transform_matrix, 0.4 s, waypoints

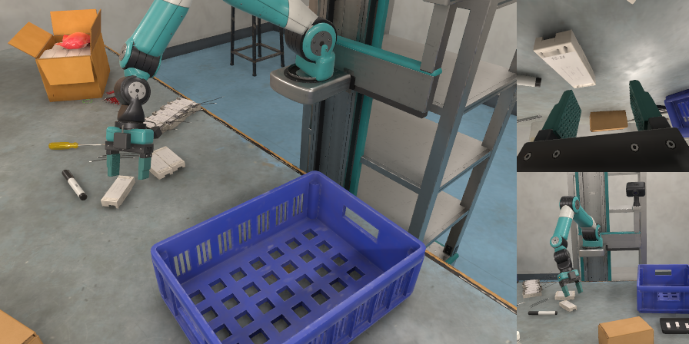R 772 -139 832, 38 32 -87, -64 76 0, 64. Camera 1024 659 1394, -51 -63 -59, -77 63 -1
matrix: -0.666 -0.644 0.377 0.772 -0.561 0.765 0.317 -0.139 -0.492 0.000 -0.870 0.832; gripper: 0.064

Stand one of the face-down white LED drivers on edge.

matrix: -0.662 -0.654 0.365 0.775 -0.576 0.756 0.311 -0.178 -0.479 -0.004 -0.878 0.821
